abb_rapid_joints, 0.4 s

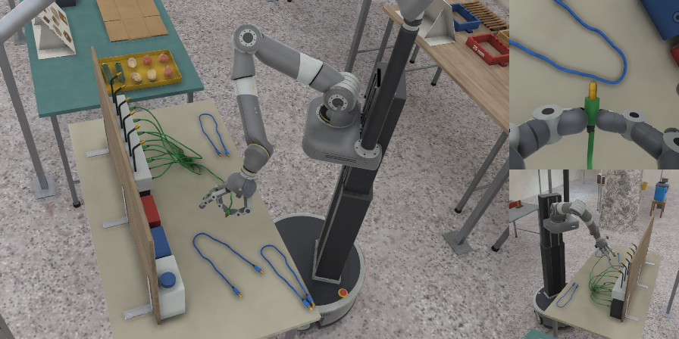R joints 10 67 49 135 50 -51 -10, 395 319 926, 29 36 -89, 96 -13 26, 6, tips 0 -18 157, 30 95 176, 0 11 160, -30 95 176. Torso joints 943. Base. Camera 231 1498 2454, 5 -68 -73, -98 -17 9
MoveAbsJ [9.7,67.2,48.6,135.3,50.1,-50.5,-10.3], vmax, fine, tool0;
g_MoveTo 6.2;
Set_thumb [0.0,-18.4,156.8];
Set_index [30.3,94.8,176.4];
Set_middle [0.0,11.2,159.9];
Set_ring [-30.3,94.5,176.3];
Set_torso [942.6];
Set_base [0.0,0.0,0.0];

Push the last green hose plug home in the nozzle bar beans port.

MoveAbsJ [9.7,58.8,54.7,136.6,61.7,-59.4,3.6], vmax, fine, tool0;
g_MoveTo 0.0;
Set_thumb [0.0,1.6,144.9];
Set_index [30.3,94.4,176.5];
Set_middle [0.0,-17.3,139.5];
Set_ring [-30.3,93.6,176.1];
Set_torso [943.9];
Set_base [0.2,0.0,0.0];
